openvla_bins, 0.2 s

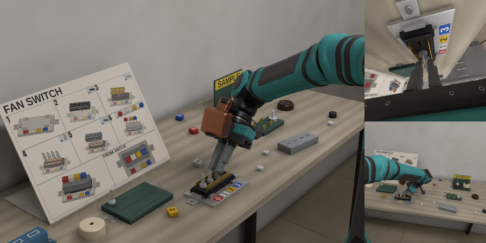R 87 115 1389, -42 89 -18, 76 24 -60, 12. Camera 715, -3 -92 -39

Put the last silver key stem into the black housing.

128 127 128 127 128 128 27
